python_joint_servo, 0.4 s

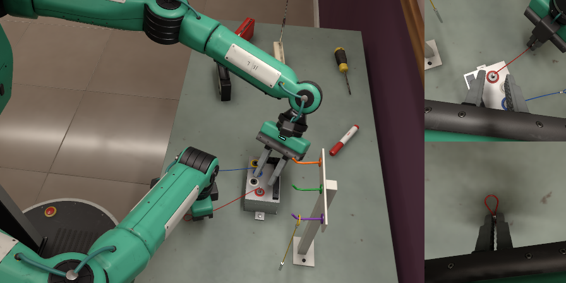R joints 79 16 -106 84 -100 71 -128, 583 -19 12, -1 0 -100, -34 94 0, 5. L joints 79 10 -95 34 -50 84 -102, 735 48 114, -32 -56 -76, -87 50 0, 29. Torso joints 722. Camera 675 -483 924, -8 60 -79, 99 13 0
right.servo_j([1.373, 0.280, -1.845, 1.475, -1.737, 1.234, -2.242])
right.gripper.move(0.005)
left.servo_j([1.384, 0.170, -1.653, 0.595, -0.881, 1.461, -1.775])
left.gripper.move(0.029)
torso.move(0.722)

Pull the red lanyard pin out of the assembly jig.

right.servo_j([1.377, 0.267, -1.834, 1.443, -1.720, 1.242, -2.017])
right.gripper.move(0.000)
left.servo_j([1.382, 0.169, -1.654, 0.593, -0.881, 1.460, -1.778])
torso.move(0.723)
